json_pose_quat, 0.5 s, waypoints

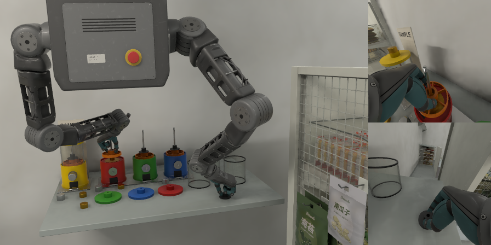R 199 -405 19, 41 -7 -91, -18 -98 0, 7, tips 15 29 124, 16 60 125, 7 44 73, -10 41 64. L 496 80 158, 38 -17 -91, -42 -91 -1, 17, tips 14 -25 124, 14 -70 125, 7 -45 63, -10 -43 56. Base. Camera -1067 -79 572, 97 -12 -19, -13 -99 -3
{"right": {"position": [0.199, -0.405, 0.019], "rotation": [0.017, 0.974, -0.086, 0.211], "gripper": 0.007, "thumb": [0.015, 0.029, 0.124], "index": [0.016, 0.060, 0.125], "middle": [0.007, 0.044, 0.073], "ring": [-0.010, 0.041, 0.064]}, "left": {"position": [0.496, 0.080, 0.158], "rotation": [0.043, 0.954, -0.211, 0.209], "gripper": 0.017, "thumb": [0.014, -0.025, 0.124], "index": [0.014, -0.070, 0.125], "middle": [0.007, -0.045, 0.063], "ring": [-0.010, -0.043, 0.056]}, "base": [0.000, 0.000, 0.000]}

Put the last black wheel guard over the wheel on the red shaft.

{"right": {"gripper": 0.000, "thumb": [0.017, 0.050, 0.118], "index": [0.019, 0.041, 0.118], "middle": [0.007, 0.044, 0.067], "ring": [-0.010, 0.041, 0.060]}, "left": {"position": [0.496, 0.080, 0.151], "gripper": 0.002, "thumb": [0.015, -0.045, 0.118], "index": [0.018, -0.050, 0.120]}}
